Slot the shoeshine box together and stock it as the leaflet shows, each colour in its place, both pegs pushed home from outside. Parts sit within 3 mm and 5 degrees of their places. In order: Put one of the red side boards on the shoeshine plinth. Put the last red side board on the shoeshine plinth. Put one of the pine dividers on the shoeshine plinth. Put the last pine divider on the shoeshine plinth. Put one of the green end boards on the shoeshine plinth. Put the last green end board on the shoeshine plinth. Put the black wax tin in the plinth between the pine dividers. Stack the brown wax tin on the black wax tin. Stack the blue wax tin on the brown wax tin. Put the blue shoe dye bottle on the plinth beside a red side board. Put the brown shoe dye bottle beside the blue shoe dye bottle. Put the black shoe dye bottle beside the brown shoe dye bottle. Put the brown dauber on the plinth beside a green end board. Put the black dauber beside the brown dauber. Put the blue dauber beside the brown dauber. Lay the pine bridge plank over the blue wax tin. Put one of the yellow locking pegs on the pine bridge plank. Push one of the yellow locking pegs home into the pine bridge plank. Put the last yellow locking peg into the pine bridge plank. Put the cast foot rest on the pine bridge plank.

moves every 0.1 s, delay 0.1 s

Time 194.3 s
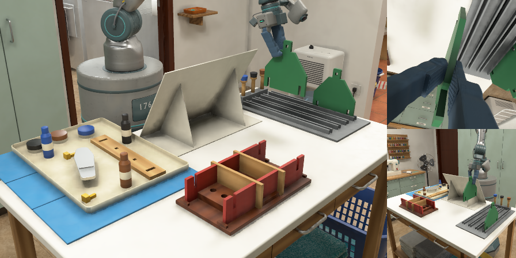C524 R573602616524594476573499569008e480494658

R478498448
R477498448
R477498448
R477498448
R476499449499499500500
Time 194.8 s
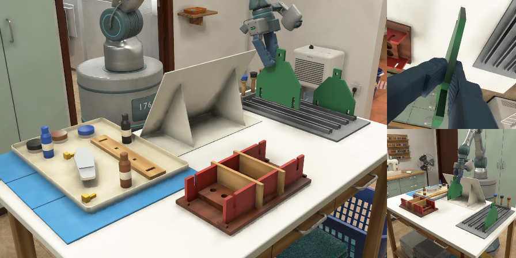C524 R561602585524594476573499569008e476494647

R475499450
R475498450
R475498450
R475498450
R474499450
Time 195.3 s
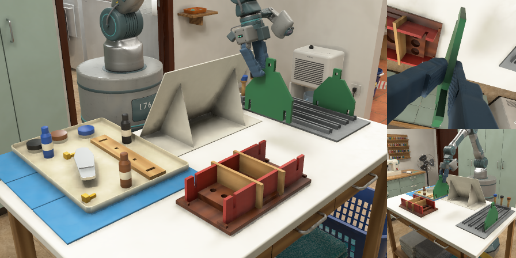C524 R549602560524594476572499569008e473498635

R473498450
R473498451
R473498452
R472499452
R472499452
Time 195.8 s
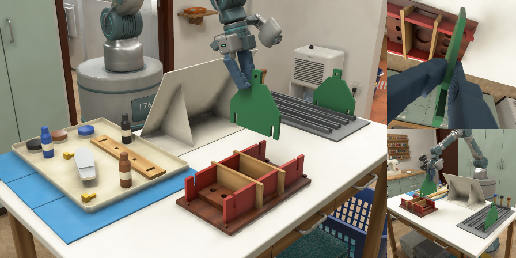C524 R536602533524594475572500569008e469504621

R471498453
R471498453
R471498453
R470499454
R470499454
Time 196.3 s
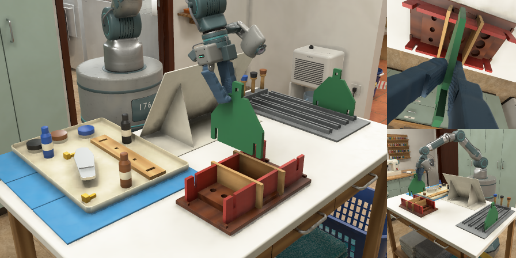C524 R520602507524594475572500569008e464515605

R470500455499500500500
R473507461
R478516469
R487523482499500500500
R495523494
